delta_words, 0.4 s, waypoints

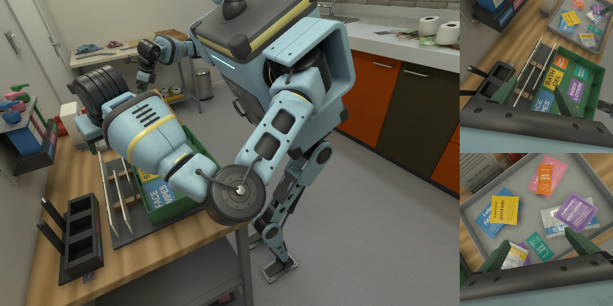R -440 418 1059, -42 91 -4, -8 1 100, 110. L -335 321 524, -41 81 42, 73 1 69, 75. Base. Camera 1352, -5 59 81, 100 9 0

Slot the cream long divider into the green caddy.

R right 0 tipaway 0 L left 63 down 39 away 26 tipnear 8 cw 9 tipright 8 close 28 B500500500
